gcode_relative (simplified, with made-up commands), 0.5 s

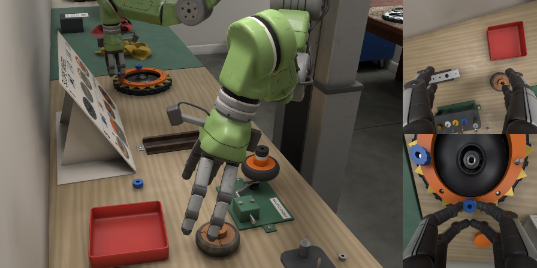R 417 -463 876, -1 0 -100, -6 100 0, 20, tips 18 -18 147, 18 18 147, -18 7 143, -18 -7 143. L 399 527 1030, 32 -1 -95, -26 -96 -8, 126, tips 18 74 147, 18 -74 147, -18 -74 147, -18 74 147. Base. Camera 556 1039 1438, -26 -84 -48, -96 29 1

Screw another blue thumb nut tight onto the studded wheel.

T1 G91 G1 X-8.5 Y-14.7 Z0.4 A0.0 B-0.3 C-57.7 S5.4
T1 M100 (thumb) 0.0 -2.8 0.4
T1 M100 (index) 0.0 4.9 2.5
T1 M100 (middle) 0.0 4.7 1.6
T1 M100 (ring) 0.0 -5.3 2.1
